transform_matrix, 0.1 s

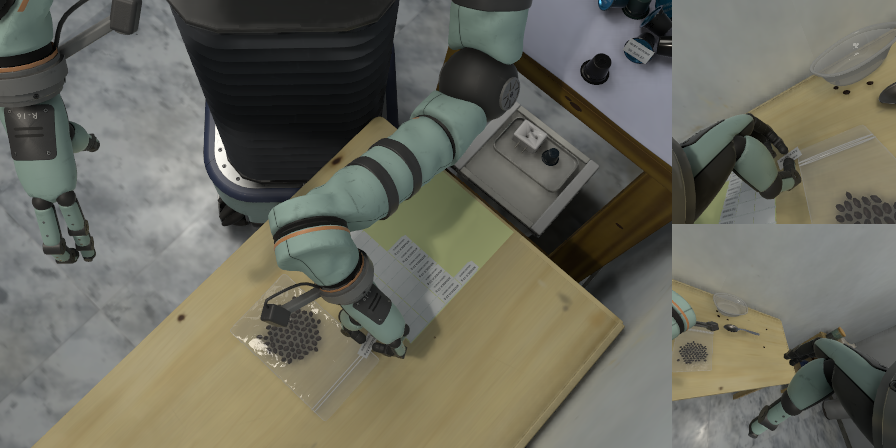R 492 -155 299, 0 0 -100, 100 0 0, 81, tips 13 -10 103, 18 89 104, 3 90 105. L 585 100 28, 19 -9 -98, -46 -89 -1, 3, tips 15 -26 90, 15 -48 92, 5 -36 60. Camera 700 53 859, -31 1 -95, 2 100 0
right matrix: -0.001 1.000 -0.003 0.492 1.000 0.001 0.000 -0.155 0.000 -0.003 -1.000 0.299; gripper: 0.081; thumb: 0.013 -0.010 0.103; index: 0.018 0.089 0.104; middle: 0.003 0.090 0.105
left matrix: 0.869 -0.459 0.186 0.585 -0.451 -0.888 -0.085 0.100 0.204 -0.010 -0.979 0.028; gripper: 0.003; thumb: 0.015 -0.026 0.090; index: 0.015 -0.048 0.092; middle: 0.005 -0.036 0.060

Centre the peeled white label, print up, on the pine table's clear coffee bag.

right matrix: -0.001 1.000 -0.002 0.492 1.000 0.001 -0.001 -0.155 -0.001 -0.002 -1.000 0.299
left matrix: 0.868 -0.459 0.187 0.583 -0.451 -0.888 -0.085 0.066 0.205 -0.010 -0.979 0.029; gripper: 0.001; thumb: 0.015 -0.028 0.089; index: 0.015 -0.046 0.091
